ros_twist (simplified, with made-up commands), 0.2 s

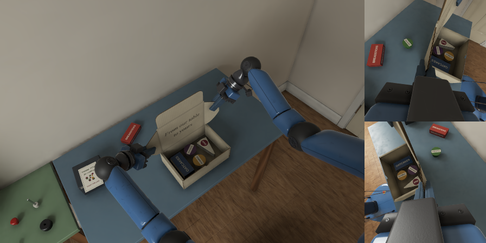R 719 -152 188, 17 64 -74, 97 -26 0, 7. L 700 158 162, 29 -74 -60, -93 -36 0, 6. Base. Camera 165 273 1000, 55 -27 -79, -53 -84 -8

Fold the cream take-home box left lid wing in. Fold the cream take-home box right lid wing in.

right_twist: {linear: {x: -0.024, y: 0.011, z: -0.005}, angular: {x: 0.02, y: 0.03, z: -0.66}}
right_gripper: {position: 0.000}
left_twist: {linear: {x: -0.032, y: -0.015, z: -0.005}, angular: {x: -0.02, y: -0.03, z: 0.65}}
left_gripper: {position: 0.000}
cmd_vel: {linear: {x: 0.000, y: 0.000}, angular: {z: 0.00}}
